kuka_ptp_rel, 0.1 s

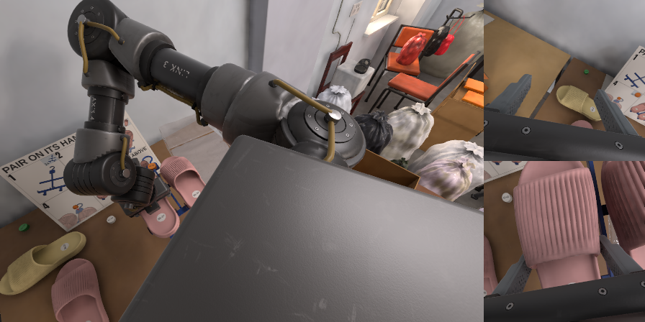R joints 100 13 -129 128 -69 -28 49, 438 -197 1014, 31 -14 -94, -44 -90 -1, 91. L joints 29 -7 7 118 -28 -91 -163, 642 218 1173, 82 -5 -58, -6 -100 0, 91. Torso joints 890. Base. Head -66 53. Camera 81 -67 1577, 25 -55 -80, -91 -41 0

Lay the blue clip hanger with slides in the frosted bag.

R: PTP_REL {A1 0.46, A2 4.69, A3 -0.50, A4 -0.46, A5 0.97, A6 -0.43, A7 -4.53}
R: GRIP(70.2)
L: PTP_REL {A1 -0.02, A2 -0.03, A3 0.03, A4 0.05, A5 0.00, A6 -0.02, A7 -0.05}
